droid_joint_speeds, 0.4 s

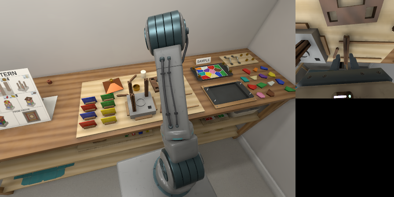R joints 0 36 -22 104 9 67 -28, 458 -131 82, -40 6 -91, 1 -100 -7, 29. Torso joints 527. Camera -4 129 682, 59 -18 -78, -29 -96 0

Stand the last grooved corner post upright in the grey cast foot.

[-0.04, 0.08, -0.05, -0.07, -0.04, 0.12, 0.18, 0.73, 0.000]
